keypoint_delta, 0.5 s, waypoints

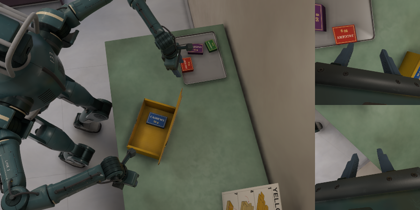R -133 1250 186, 16 99 -5, 94 -17 -30, 45. L 76 1305 697, 34 94 -8, -19 -2 -98, 64. Base. Camera 2215, -2 93 37, 100 2 0

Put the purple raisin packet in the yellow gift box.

R500500500 L599537648488508513464507516
